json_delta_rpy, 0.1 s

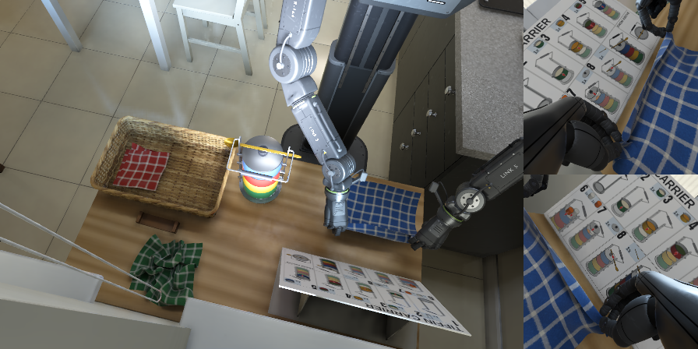R 493 0 84, 3 1 -100, 95 31 3, 0, tips 14 36 102, 20 48 104, 6 48 103, -8 36 47, -19 35 43. L 485 232 85, 4 -2 -100, -86 50 -4, 0, tips 13 -37 102, 20 -47 104, 5 -47 104, -9 -36 47, -18 -35 43. Base. Camera 841 -185 1069, -42 -5 -91, -22 97 4

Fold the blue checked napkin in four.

{"right": {"position": {"x": -3.7, "y": 0.4, "z": -4.3}, "rotation": {"roll": 0.0, "pitch": 0.1, "yaw": 0.3}}, "left": {"position": {"x": -1.2, "y": 0.2, "z": -4.6}, "rotation": {"roll": -0.1, "pitch": 0.1, "yaw": 0.2}}}
